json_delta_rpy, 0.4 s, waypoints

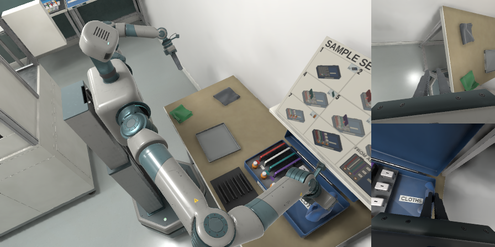R 605 -686 152, 52 -24 -82, 6 -95 31, 8. L 461 469 117, 14 -42 -90, 0 -90 43, 23. Base. Camera 135 -803 1078, 12 63 -77, 90 -40 -18

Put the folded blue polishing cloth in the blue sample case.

{"right": {"position": {"x": 0.4, "y": -9.6, "z": -8.5}, "grip": 0.03}, "left": {"position": {"x": 0.0, "y": -0.1, "z": 0.1}, "rotation": {"roll": -0.1, "pitch": 0.0, "yaw": 0.0}}}
